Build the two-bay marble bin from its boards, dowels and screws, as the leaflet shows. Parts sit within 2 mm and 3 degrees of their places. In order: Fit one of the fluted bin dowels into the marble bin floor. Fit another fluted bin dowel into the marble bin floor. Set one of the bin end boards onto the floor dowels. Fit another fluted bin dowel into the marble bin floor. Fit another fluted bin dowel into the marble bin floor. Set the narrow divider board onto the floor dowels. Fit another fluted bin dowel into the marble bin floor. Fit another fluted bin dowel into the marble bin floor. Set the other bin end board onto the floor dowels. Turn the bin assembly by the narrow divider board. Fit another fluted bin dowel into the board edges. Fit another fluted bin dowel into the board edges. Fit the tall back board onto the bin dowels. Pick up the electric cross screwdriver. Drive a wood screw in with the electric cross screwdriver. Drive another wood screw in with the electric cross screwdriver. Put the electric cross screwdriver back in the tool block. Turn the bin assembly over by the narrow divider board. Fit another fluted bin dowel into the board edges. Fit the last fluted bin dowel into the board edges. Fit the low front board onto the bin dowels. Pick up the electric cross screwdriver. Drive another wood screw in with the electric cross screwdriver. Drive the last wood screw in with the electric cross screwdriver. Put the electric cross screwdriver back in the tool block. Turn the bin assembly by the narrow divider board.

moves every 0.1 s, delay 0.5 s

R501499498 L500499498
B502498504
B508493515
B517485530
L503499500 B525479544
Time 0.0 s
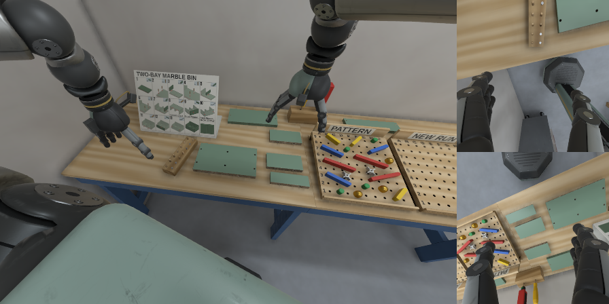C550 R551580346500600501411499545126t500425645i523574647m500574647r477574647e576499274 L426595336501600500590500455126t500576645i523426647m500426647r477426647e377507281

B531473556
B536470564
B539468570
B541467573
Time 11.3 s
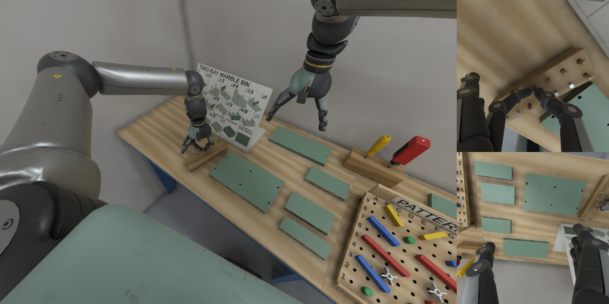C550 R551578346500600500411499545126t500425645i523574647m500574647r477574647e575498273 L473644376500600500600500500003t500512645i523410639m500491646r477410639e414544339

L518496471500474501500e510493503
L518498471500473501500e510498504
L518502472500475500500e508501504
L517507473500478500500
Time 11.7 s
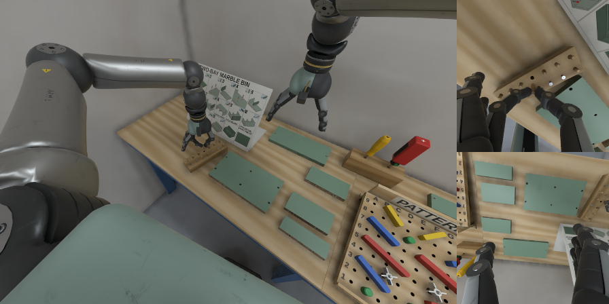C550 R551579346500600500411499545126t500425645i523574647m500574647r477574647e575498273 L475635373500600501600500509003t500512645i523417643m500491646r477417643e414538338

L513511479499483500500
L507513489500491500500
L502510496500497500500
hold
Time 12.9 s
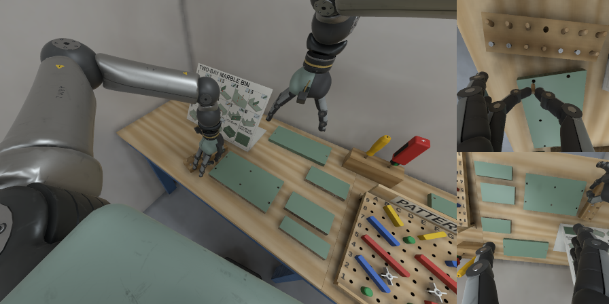C550 R551578346500600501411499545126t500425645i523574647m500574647r477574647e575498273 L487640354500600500578500562003t500512645i523420645m500491646r477420645e419539341

L501503498
hold
hold
L500499499
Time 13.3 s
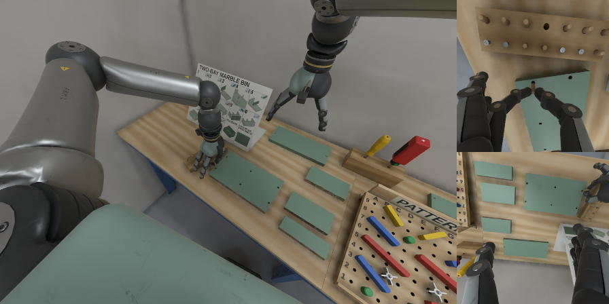C550 R551578346500600500411499545126t500425645i523574647m500574647r477574647e575498273 L487643354500600500578500562003t500512645i523420645m500491646r477420645e421541341

hold
hold
L500500499
L500501500
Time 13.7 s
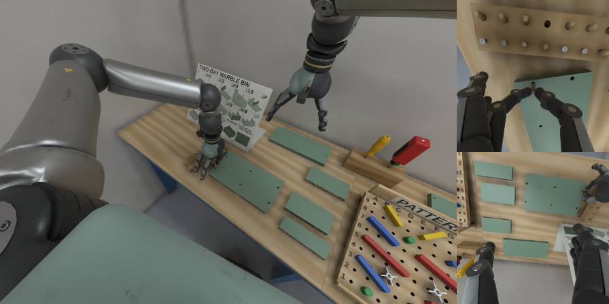C550 R551578346500600500411499545126t500425645i523574647m500574647r477574647e575498273 L487644354500600500578500562003t500512645i523420645m500491646r477420645e421542342

L500502500
L501501499
L501501498
L500502498
L500502499
L500499499
hold
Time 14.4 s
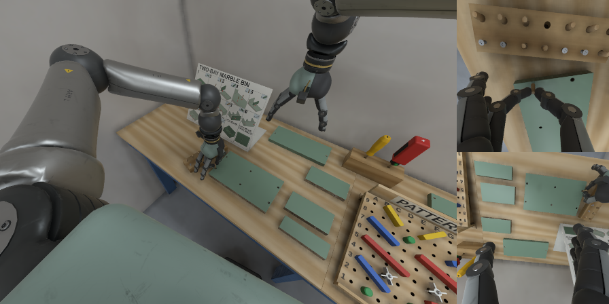C550 R551578346500600500411499545126t500425645i523574647m500574647r477574647e575498273 L487645354500600500578500562003t500512645i523420645m500491646r477420645e421542342

hold
hold
hold
hold
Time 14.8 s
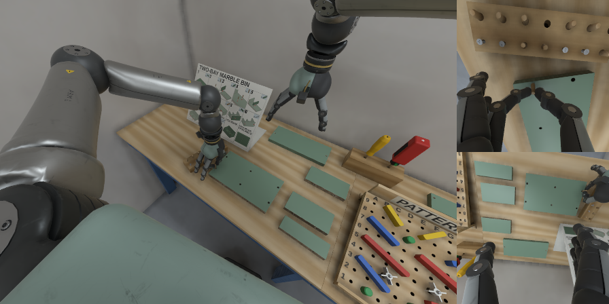C550 R551578346500600501411499545126t500425645i523574647m500574647r477574647e575498273 L487646354500600500578500562003t500512645i523420645m500491646r477420645e421542342

L500497499
L500495499
L501494499
L501493498
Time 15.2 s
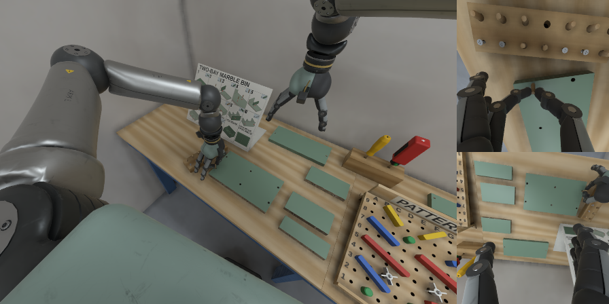C550 R551579346500600500411499545126t500425645i523574647m500574647r477574647e575498273 L487645354500600500578500562003t500512645i523420645m500491646r477420645e421542342

L500492498
L499492499
L498492499
L499493499
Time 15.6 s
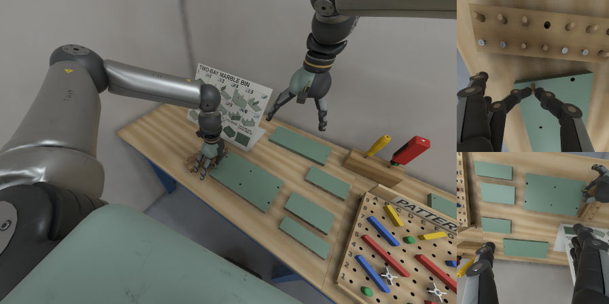C550 R551578346500600500411499545126t500425645i523574647m500574647r477574647e575498273 L487644354500600500578500562003t500512645i523420645m500491646r477420645e421542342

L500494499
L500495499
hold
hold
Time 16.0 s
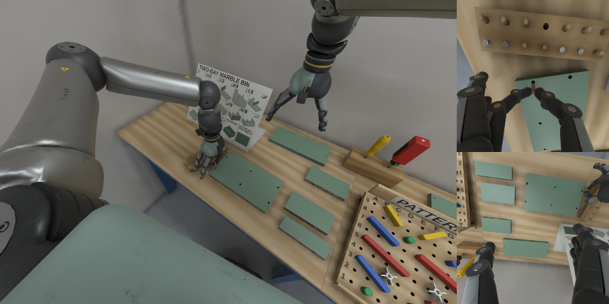C550 R551578346500600500411499545126t500425645i523574647m500574647r477574647e575498273 L487641354500600500578500562003t500512645i523420645m500491646r477420645e420540341

hold
L501504499
L502508498t500493497i500499499m500508497r500499499
L503509498
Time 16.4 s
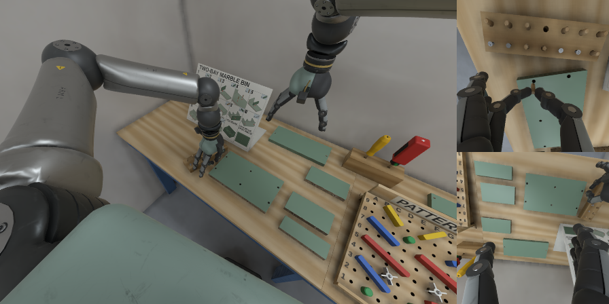C550 R551578346500600500411499545126t500425645i523574647m500574647r477574647e575498273 L487639354500600500578500562003t500512645i523420645m500491646r477420645e419540341

L502508499
L501506499t500494497i500502500r500502500
L501503498
hold
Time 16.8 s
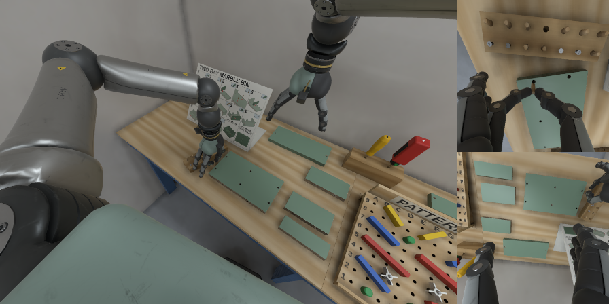C550 R551578346500600500411499545126t500425645i523574647m500574647r477574647e575498273 L487641354500600500578500562003t500512645i523420645m500491646r477420645e420541341

hold
L500499499
hold
hold
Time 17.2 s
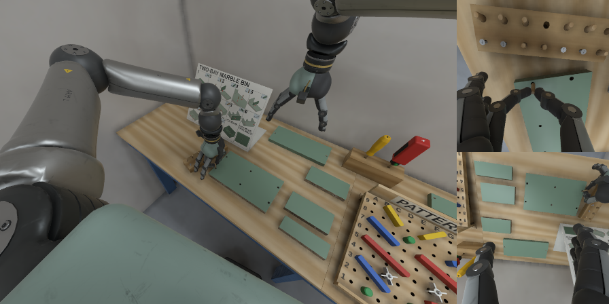C550 R551578346500600500411499545126t500425645i523574647m500574647r477574647e575498273 L487644354500600500578500562003t500511644i523421644m500490646r477422644e421542342

L500500499
L500501499
L500502499
L501502499
L501502498
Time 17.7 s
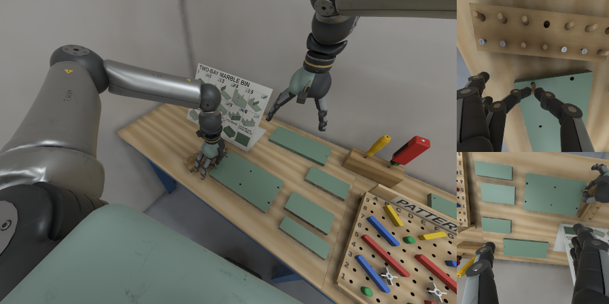C550 R551578346500600500411499545126t500425645i523574647m500574647r477574647e575498273 L487644354500600500578500562003t500511644i523422645m500490646r477422645e421542342

hold
L500499499
L500499499
hold
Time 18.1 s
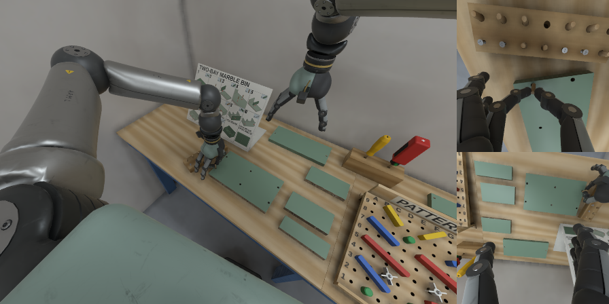C550 R551578346500600500411499545126t500425645i523574647m500574647r477574647e575498273 L487645354500600500578500562003t500511644i523422645m500490646r477422645e421543342

hold
hold
hold
hold
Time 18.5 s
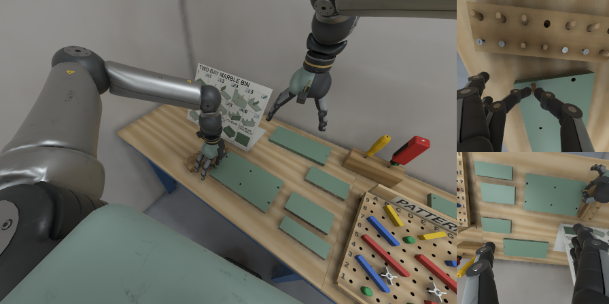C550 R551578346500600500411499545126t500425645i523574647m500574647r477574647e575498273 L487645354500600500578500562003t500511644i523422645m500490646r477422645e421543342

L500497499
L500495499
L501494499
L500493498
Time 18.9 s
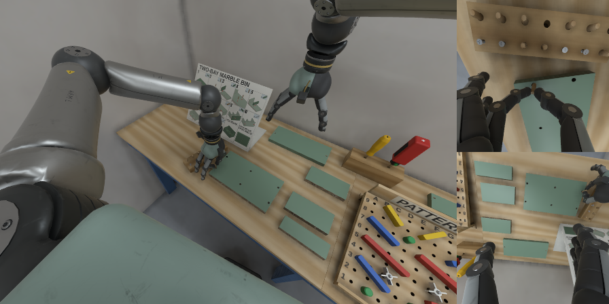C550 R551578346500600500411499545126t500425645i523574647m500574647r477574647e575498273 L487646354500600500578500562003t500511644i523422645m500490646r477422645e421543342

L499492498
L499491499
L499491500t500495498i500500501m500510496r500500501
L499492499
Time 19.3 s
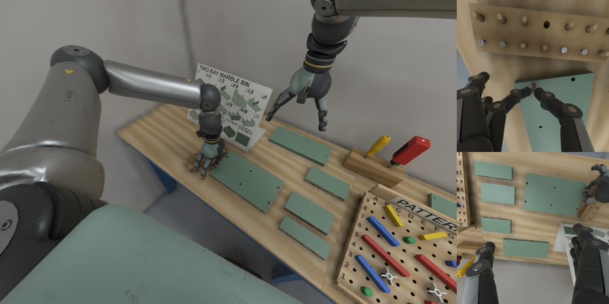C550 R551578346500600500411499545126t500425645i523574647m500574647r477574647e575498273 L487644354500600500578500562003t500511644i523422645m500490647r477422645e421542342

L499494498
L500496499
hold
hold
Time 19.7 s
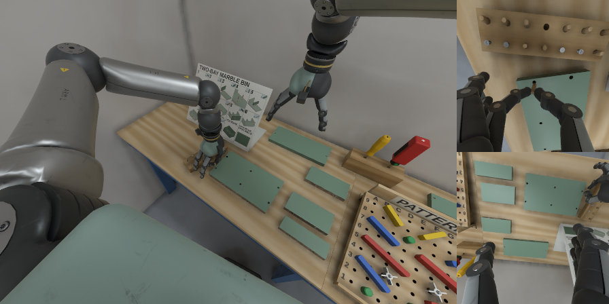C550 R551578346500600500411499545126t500425645i523574647m500574647r477574647e575498273 L487641354500600500578500562003t500511644i523422645m500490646r477422645e420541341

hold
L500503498
L500507497
L500509497
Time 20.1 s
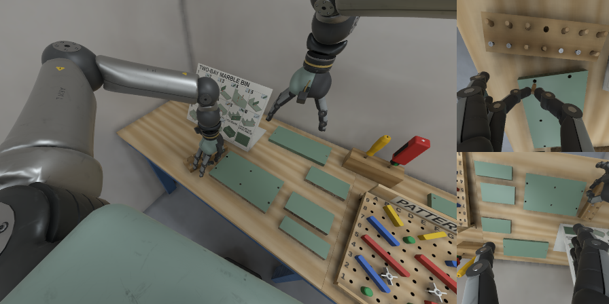C550 R551578346500600500411499545126t500425645i523574647m500574647r477574647e575498273 L487640354500600500578500562003t500511644i523422645m500490646r477422645e419540341

L501508497
L501506498
L501503498
hold
hold
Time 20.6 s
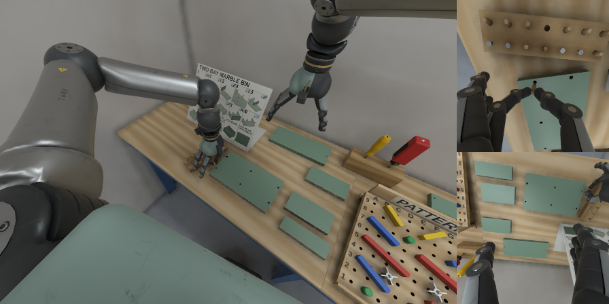C550 R551578346500600500411499545126t500425645i523574647m500574647r477574647e575498273 L486642354500600500578500562003t500511644i523422645m500490646r477422645e419542341

L500499499
hold
hold
L500500499
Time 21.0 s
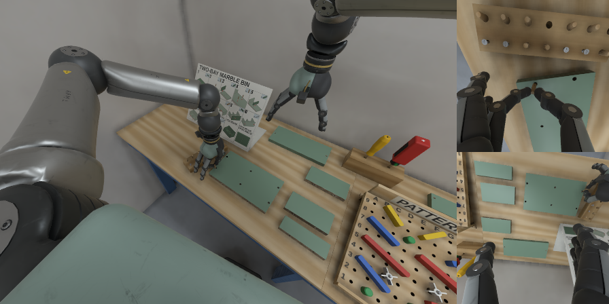C550 R551578346500600500411499545126t500425645i523574647m500574647r477574647e575498273 L487644353500600500578500562003t500511644i523422645m500490646r477422645e420543341

L500502499
L500502499
L500502499
L501501499
L501501499
L502502499
L500499499
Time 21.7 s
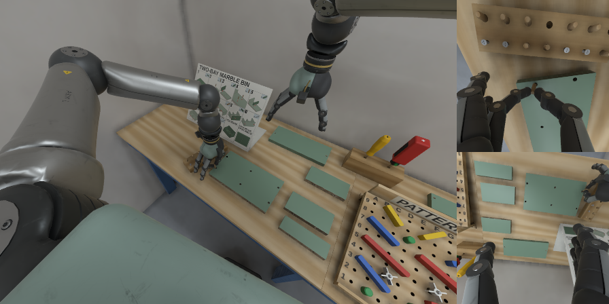C550 R551578346500600500411499545126t500425645i523574647m500574647r477574647e575498273 L487645353500600500578500562003t500511644i523422645m500490646r477422645e420543341

L500499499
hold
L501499499
hold
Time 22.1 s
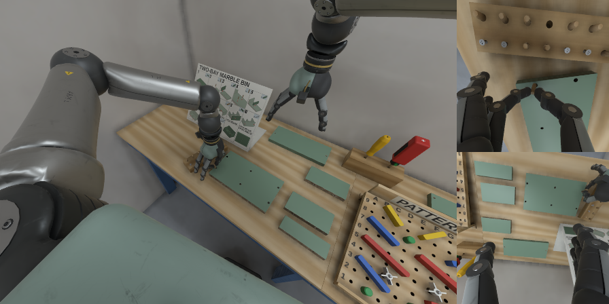C550 R551578346500600501411499545126t500425645i523574647m500574647r477574647e575498273 L487646354500600500578500562003t500511644i523422645m500490646r477422645e420544342

hold
hold
L501497499
L501495499
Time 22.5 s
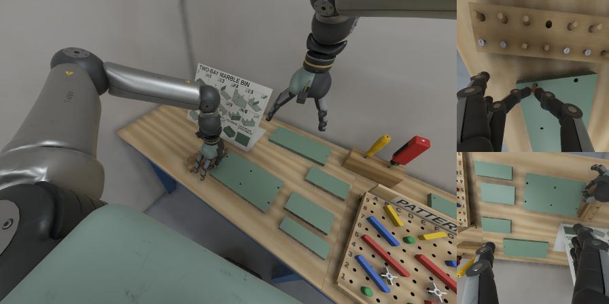C550 R551579346500600500411499545126t500425645i523574647m500574647r477574647e575498273 L487646354500600500578500562003t500511644i523422645m500490646r477422645e420543342

L501493499
L500493499
L500493499
L500492499t500496499m500511495
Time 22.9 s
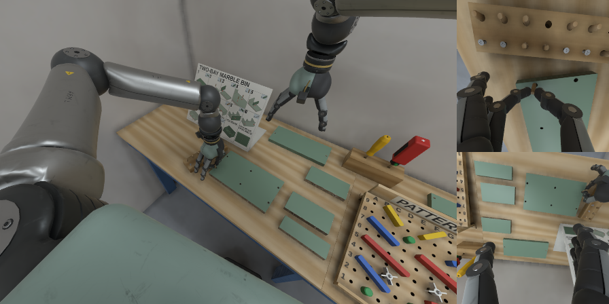C550 R551578346500600500411499545126t500425645i523574647m500574647r477574647e575498273 L487646354500600500578500562003t500511644i523422645m500490646r477422645e420543342

L500491499
L500492499
L500494499
L500496499
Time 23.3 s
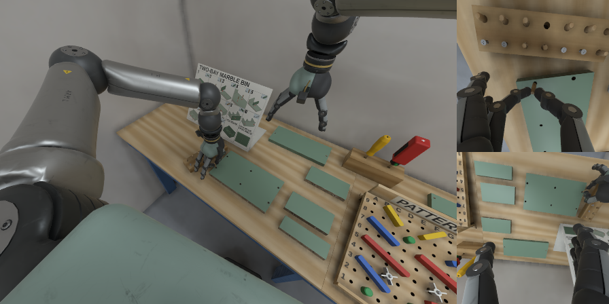C550 R551578346500600500411499545126t500425645i523574647m500574647r477574647e575498273 L487643354500600500578500562003t500511644i523422645m500490646r477422645e420542341

hold
L500499499
L500499499
hold
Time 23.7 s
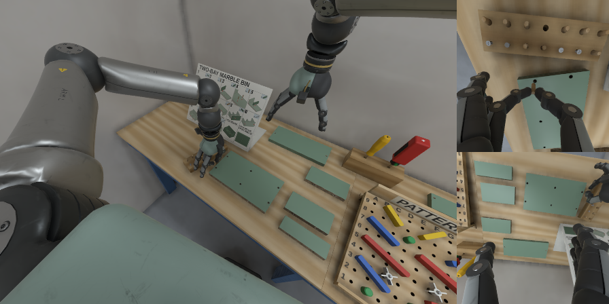C550 R551578346500600500411499545126t500425645i523574647m500574647r477574647e575498273 L487640354500600500578500562004t500512645i523422645m500491646r477422645e419541341

hold
L501503500
L502507500
L503509500t500494497m500509496
L503508501
L502505500
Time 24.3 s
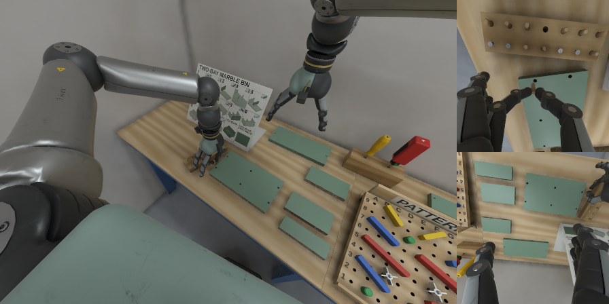C550 R551578346500600500411499545126t500425645i523574647m500574647r477574647e575498273 L487640354500600500578500562004t500512645i523422645m500491646r477422645e419541341

L501503499
hold
hold
hold
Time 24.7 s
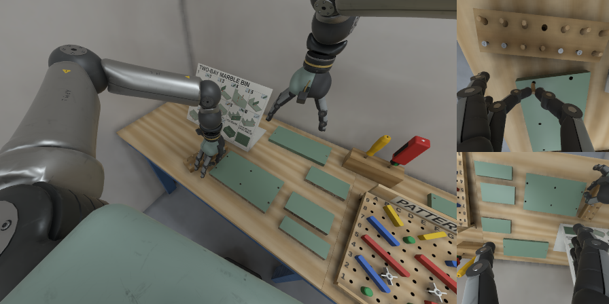C550 R551578346500600500411499545126t500425645i523574647m500574647r477574647e575498273 L488643355500600500578500562003t500512645i523422645m500491646r477422645e420542342

L500500499
L500501499
L500502499
hold
L500501499
L501502498
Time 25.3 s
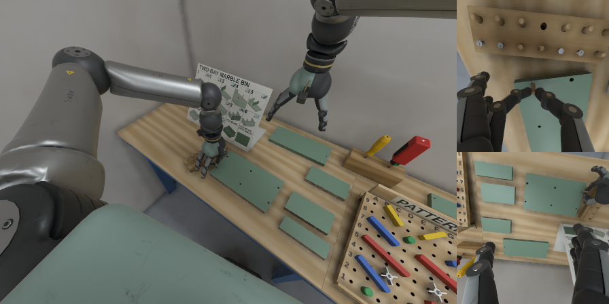C550 R551578346500600500411499545126t500425645i523574647m500574647r477574647e575498273 L488644355500600500578500562003t500512644i523422645m500491646r477422645e421543342

L501502498
L500502498
L500499499
hold
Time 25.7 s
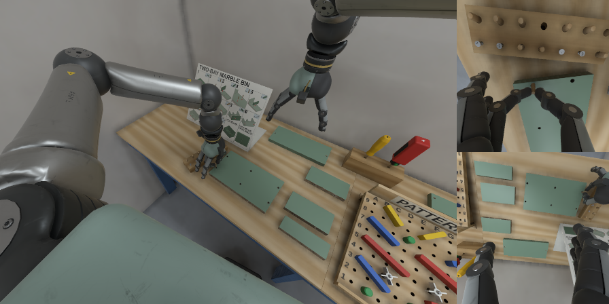C550 R551578346500600500411499545126t500425645i523574647m500574647r477574647e575498273 L488645355500600500578500562003t500512644i523422645m500491646r477422645e421544342

Lm500505498
hold
hold
hold
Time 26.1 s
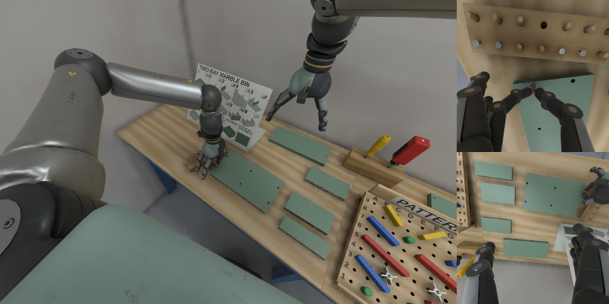C550 R551578346500600501411499545126t500425645i523574647m500574647r477574647e575498273 L488646355500600500578500562000t500510643i523422645m500494645r477422645e421544342

Lt500497499
Li500499499m500504498r500499499
Lt500501500i500491495m500499500r500491495
L500500498500501500500t500505501i500486492m500493501r500486492
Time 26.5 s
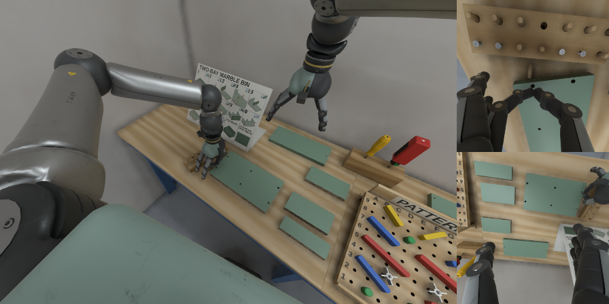C550 R551578346500600500411499545126t500425645i523574647m500574647r477574647e575498273 L488646355500600500578500562000t500509643i523422645m500495644r477422645e421544342

Lt500508501i500478486m500489502r500478486
L500498499500499500500t500507501i500482487r500482487
L500493498t500505501
L498489497
